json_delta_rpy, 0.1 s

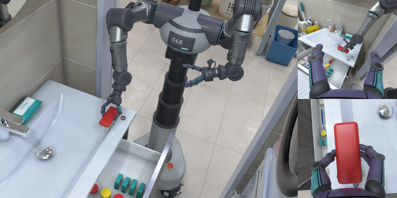R 417 -167 933, 53 -2 -84, -2 -100 1, 38, tips 0 -24 95, 8 26 96, -8 26 96. L 308 80 1177, 37 -90 -22, -92 -39 7, 83, tips 0 50 96, 8 -49 97, -8 -49 97. Camera 1209 181 1881, -70 -17 -69, -35 93 13

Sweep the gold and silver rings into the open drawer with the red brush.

{"right": {"position": {"x": -18.6, "y": -11.5, "z": -1.5}, "grip": 0.28}}
